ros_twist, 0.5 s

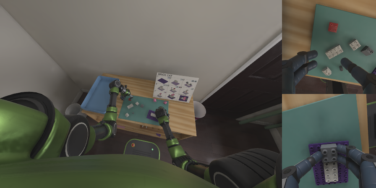R 436 -103 47, -4 -1 -100, -99 15 4, 26, tips 0 -21 144, 12 22 146, -12 22 146. L 521 241 142, 0 0 -100, 13 -99 0, 46, tips 0 32 145, 12 -31 146, -12 -31 146. Base. Camera 100 14 984, 51 10 -85, 19 -98 0

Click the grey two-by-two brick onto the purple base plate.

right_twist: {linear: {x: 0.000, y: 0.001, z: -0.015}, angular: {x: 0.00, y: 0.00, z: 0.00}}
right_gripper: {position: 0.011}
right_thumb: {thumb_x: 0.000, thumb_y: 0.000, thumb_z: 0.000}
right_index: {index_x: 0.000, index_y: 0.000, index_z: 0.000}
right_middle: {middle_x: 0.000, middle_y: 0.000, middle_z: 0.000}
left_twist: {linear: {x: 0.000, y: 0.000, z: 0.000}, angular: {x: 0.00, y: 0.00, z: 0.00}}
left_gripper: {position: 0.046}
left_thumb: {thumb_x: 0.000, thumb_y: 0.000, thumb_z: 0.000}
left_index: {index_x: 0.000, index_y: 0.000, index_z: 0.000}
left_middle: {middle_x: 0.000, middle_y: 0.000, middle_z: 0.000}
cmd_vel: {linear: {x: 0.000, y: 0.000}, angular: {z: 0.000}}
